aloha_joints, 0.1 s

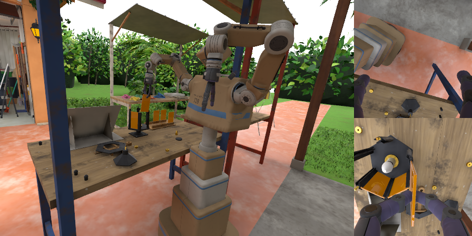R joints 5 130 4 117 -66 39 24, 289 -456 340, 11 8 -99, -25 97 5, 0, tips 0 -7 145, 0 7 146. L joints 156 34 -122 110 -84 51 9, 315 284 410, 0 0 -100, 82 57 0, 126, tips 0 75 146, 0 -74 147. Torso joints 543. Base. Camera 794 797 515, -53 -82 -24, -85 52 9
[2.720, 0.590, -2.127, 1.925, -1.458, 0.889, 0.157, 1.00, 0.000, 0.075, 0.146, 0.000, -0.074, 0.147, 0.089, 2.270, 0.068, 2.049, -1.158, 0.682, 0.418, 0.00, 0.000, -0.007, 0.145, 0.000, 0.007, 0.146, 0.543, 0.000, 0.000, 0.000]

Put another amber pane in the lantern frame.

[2.719, 0.590, -2.128, 1.924, -1.458, 0.889, 0.155, 1.00, 0.000, 0.075, 0.146, 0.000, -0.074, 0.147, 0.017, 2.302, 0.093, 2.017, -1.150, 0.701, 0.416, 0.00, 0.000, 0.016, 0.131, 0.000, -0.027, 0.123, 0.543, 0.000, 0.000, 0.000]
